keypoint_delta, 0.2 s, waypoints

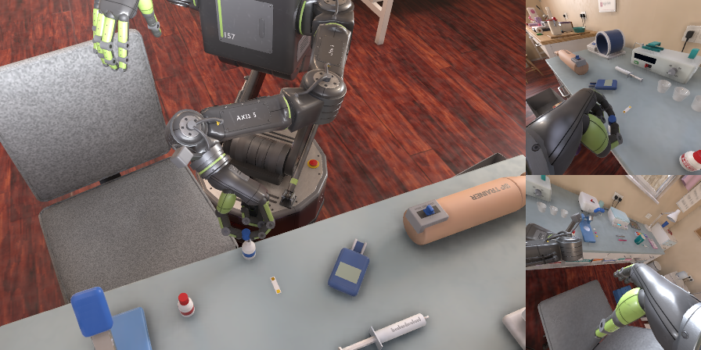R -230 447 694, 0 100 0, -41 0 -91, 96, tips 15 -12 123, 21 106 124, 4 106 125, -13 107 122, -28 104 102. L -32 663 415, 1 81 -58, -100 6 7, 3, tips 18 -33 106, 19 -59 108, 7 -44 66, -10 -42 59, -22 -41 54. Camera 720, 0 76 65, 100 1 0

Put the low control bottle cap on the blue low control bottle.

R500500500 L507504499496496495487497495t500498499i501504498m500500500r500500500l501500500
